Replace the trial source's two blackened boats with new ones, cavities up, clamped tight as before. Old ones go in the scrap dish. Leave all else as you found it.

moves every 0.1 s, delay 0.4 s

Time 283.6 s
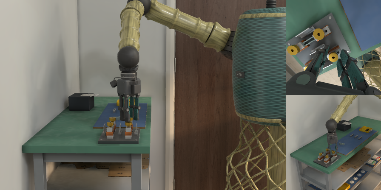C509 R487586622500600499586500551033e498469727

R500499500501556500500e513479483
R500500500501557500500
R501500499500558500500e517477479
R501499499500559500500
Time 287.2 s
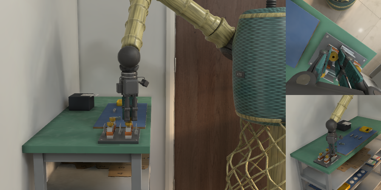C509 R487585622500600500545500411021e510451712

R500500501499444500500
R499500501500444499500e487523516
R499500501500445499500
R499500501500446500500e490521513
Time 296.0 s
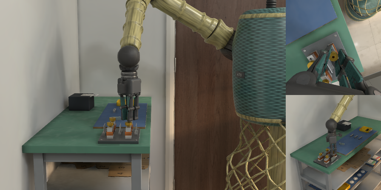C509 R488585622500600500585500447022e504459720

R499500501500446499500
R499500501500446500500e492518511
R500500501499447500500
R500500501499447500500e493518510
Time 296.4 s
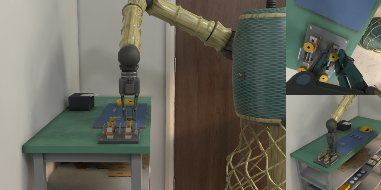C509 R488585622500600500597500526021e498469726

R500500500500447500500
R500500500500447500500e494516507
R500500501500447500500
R499500501500446500500e495515506
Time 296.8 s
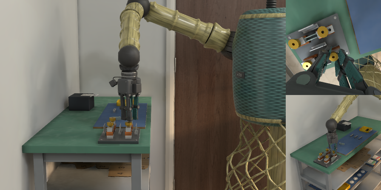C509 R488585622500600499549501587021e495476731

R499500501500446500500
R500500501500447500500e496513506
R500500501500447500500
R500500501500447499500e496514505
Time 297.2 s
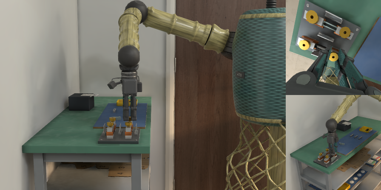C509 R488585622500600500472500596021e493483733

R499500501500460499500
R499500501500481500500
hold
hold
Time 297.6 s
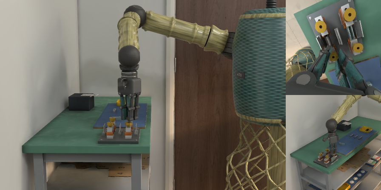C509 R488585622500600500412500547021e492488735

R500500500500500500500
hold
hold
hold
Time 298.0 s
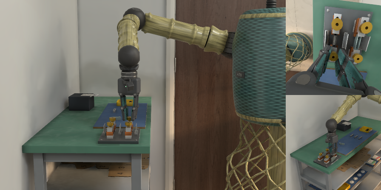C509 R488585622500600500402500522021e491489736

R500500500500500500500
hold
hold
hold
R500500500500501500512
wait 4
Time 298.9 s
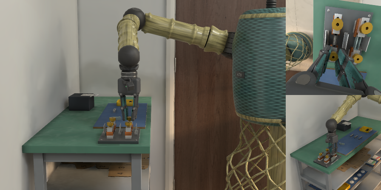C509 R488585622500600499402500521021e491489736

R501500500500514500500
R500500500500532500500e502493498
R500500500501542500500
R500500500501547500500e502492496
R501499500500551500500
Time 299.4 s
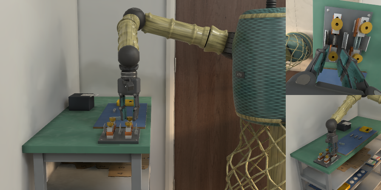C509 R487585622500600499403500524033e492488736

R501500500500553500500e504487496
R500499500500554500500e504488494
R500500499501553500500
R500500500501553500500e505486493
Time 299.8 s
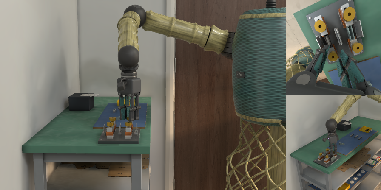C509 R487585622500600500436500577033e493484734

R500500500500553500500
R500499500500554500500e506485493
R501499500501554500500e506485492
R501500500501553500500
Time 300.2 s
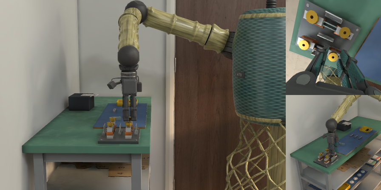C509 R487585622501600500510500599033e495478731

R500500499500553501500e508482489
R500499500500553501500
R500499500501553500500e509482488
R500499500501554500500
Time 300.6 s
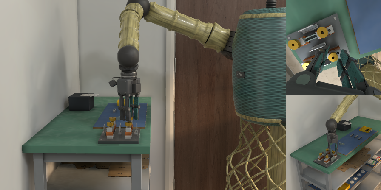C509 R487585622501600500579500562033e497471728

R501500500500555500500e512480486
R501499499500556500500
R500499500500556500500e515479482
R500499500500556500500
